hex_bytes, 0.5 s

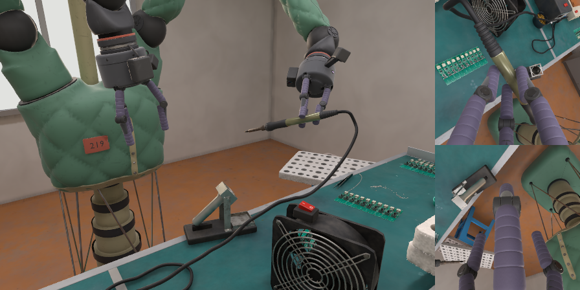R -147 165 563, 13 99 6, -96 14 -26, 74. L 185 171 648, -31 61 -73, -63 -71 -32, 24. Camera 401, -1 33 94, 100 3 0

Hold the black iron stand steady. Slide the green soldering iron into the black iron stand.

80080080080080080045A7958528C6707C09716FF5
